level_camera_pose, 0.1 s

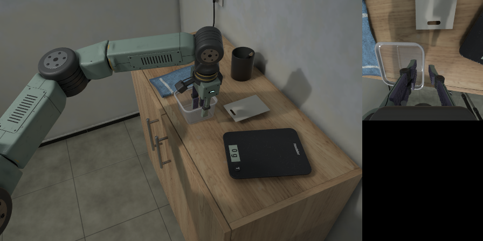R 25 646 705, -7 98 18, 37 19 -91, 28. Camera 714, -4 70 71, 100 6 0
R506661426493598518537519409028

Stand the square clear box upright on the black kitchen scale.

R506661426493598518537519409000
